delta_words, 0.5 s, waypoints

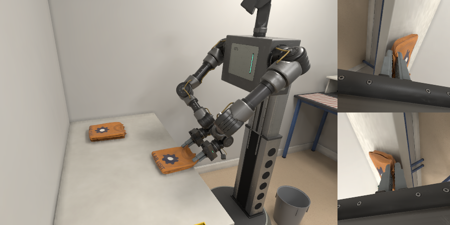R 112 702 1121, -80 52 -30, 49 85 18, 7. L 164 702 976, -80 51 -30, -48 -86 -17, 8. Base. Camera 730, 1 39 92, 100 -2 0

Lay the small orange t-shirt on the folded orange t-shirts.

R left 65 up 138 near 23 tipaway 4 tipright 10 close 1 L left 64 up 137 near 21 tipaway 4 tipright 10 close 2
